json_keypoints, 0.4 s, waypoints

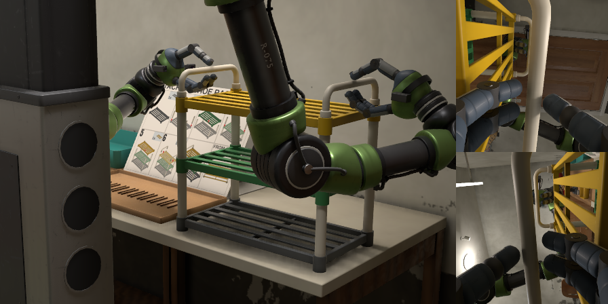R 495 -195 357, 0 100 5, 1 5 -100, 20, tips 0 -19 145, 12 17 146, -12 17 146. L 487 194 358, 6 -100 2, -1 2 100, 19, tips 0 18 144, 12 -17 146, -12 -18 146. Base. Camera -711 -920 541, 73 64 -22, 66 -75 1
{"right": {"points": [494.7, -314.6, 351.2, 495.0, -195.8, 377.1, 495.4, -193.8, 337.4], "thumb": [0.0, -19.4, 144.9], "index": [11.5, 17.4, 145.9], "middle": [-11.5, 17.3, 145.9]}, "left": {"points": [480.2, 313.4, 355.5, 486.7, 194.0, 377.4, 487.2, 193.2, 338.5], "thumb": [0.0, 18.5, 144.3], "index": [11.5, -17.3, 145.9], "middle": [-11.5, -17.7, 146.2]}, "base": [0.0, 0.0, 0.000]}

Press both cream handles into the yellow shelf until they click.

{"right": {"points": [495.7, -326.3, 351.1, 496.0, -207.5, 378.9, 496.4, -205.3, 335.6], "thumb": [0.0, -21.1, 145.6], "index": [11.5, 19.4, 146.6], "middle": [-11.5, 19.1, 146.6]}, "left": {"points": [479.7, 324.6, 355.5, 486.3, 205.2, 379.6, 486.7, 204.4, 336.4], "thumb": [0.0, 20.5, 145.2], "index": [11.5, -19.8, 146.9], "middle": [-11.5, -19.7, 146.2]}}
